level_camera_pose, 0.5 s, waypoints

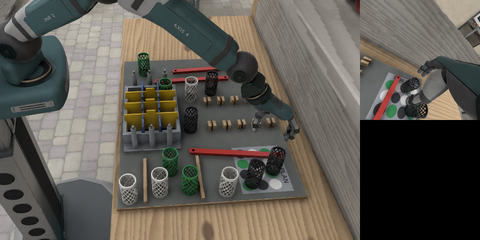R 265 684 630, -1 100 0, 97 1 -24, 70, tips 15 4 125, 24 89 125, 6 89 126. Base. Camera 843, 1 71 70, 100 -2 0
R566671408499600500597501476070t500500500i500500500m500500500 B500500500

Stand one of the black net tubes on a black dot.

R573679401499600500597500474071m500501500
